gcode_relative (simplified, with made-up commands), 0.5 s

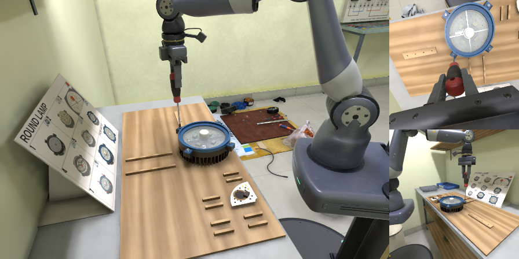R 572 -66 247, 0 0 -100, -47 88 1, 31. Camera 384 696 545, 15 -84 -52, -99 -16 -2

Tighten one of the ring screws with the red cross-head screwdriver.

G91 G1 X-0.9 Y-2.2 Z0.8 A-0.2 B0.5 C-57.3 S21.5
